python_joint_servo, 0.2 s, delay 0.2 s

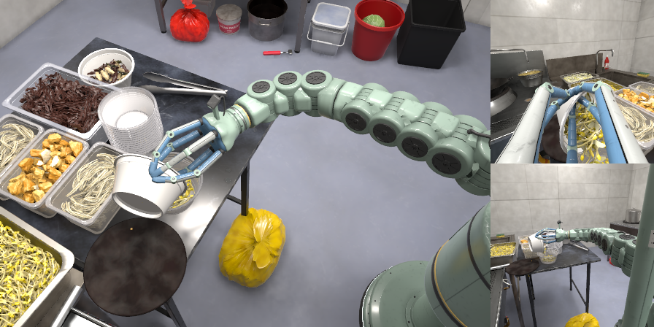R joints -61 29 13 4 90 26 45, 351 747 230, -39 92 -3, 49 18 -85, 0, tips 0 -2 191, 6 -2 191, 5 6 190, -5 7 191, -6 -2 194. Torso joints 24. Camera -115 715 905, 53 -18 -83, -31 -95 1
arm.servo_j([-1.060, 0.511, 0.228, 0.069, 1.572, 0.453, 0.781])
arm.gripper.move(0.000)
arm.move_thumb(0.000, -0.002, 0.191)
arm.move_index(0.006, -0.002, 0.191)
arm.move_middle(0.005, 0.006, 0.190)
arm.move_ring(-0.005, 0.007, 0.191)
arm.move_little(-0.006, -0.002, 0.194)
torso.move(0.024)

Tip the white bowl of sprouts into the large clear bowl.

arm.servo_j([-1.059, 0.525, 0.240, 0.090, 1.761, 0.465, 0.756])
arm.gripper.move(0.059)
arm.move_thumb(0.000, 0.032, 0.171)
arm.move_index(-0.036, 0.012, 0.162)
arm.move_middle(-0.022, -0.031, 0.162)
arm.move_ring(0.023, -0.030, 0.162)
arm.move_little(0.045, 0.015, 0.159)
